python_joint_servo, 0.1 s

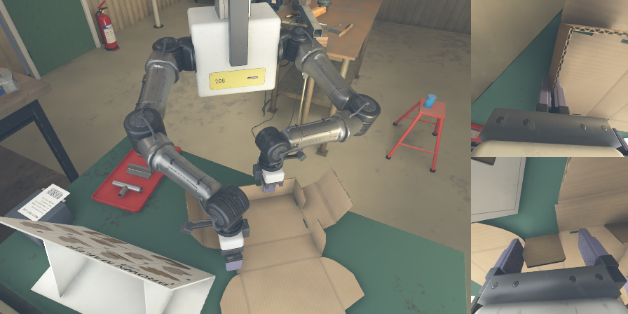R joints 84 17 -88 55 85 -87 -53, 684 -134 889, 1 0 -100, -100 -2 -1, 93. L joints 77 18 -81 95 78 -96 -13, 508 16 893, 0 0 -100, 100 2 0, 3. Torso joints 257. Base. Camera 1081 -188 1605, -71 13 -70, 18 98 -1
right.servo_j([1.469, 0.292, -1.530, 0.959, 1.481, -1.514, -0.918])
right.gripper.move(0.093)
left.servo_j([1.342, 0.316, -1.411, 1.666, 1.361, -1.679, -0.229])
left.gripper.move(0.003)
torso.move(0.257)
base.move(0.000, 0.000, 0.000)

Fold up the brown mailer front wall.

right.servo_j([1.476, 0.330, -1.524, 1.046, 1.486, -1.534, -0.872])
right.gripper.move(0.092)
left.servo_j([1.326, 0.318, -1.420, 1.663, 1.351, -1.664, -0.232])
left.gripper.move(0.000)
torso.move(0.256)
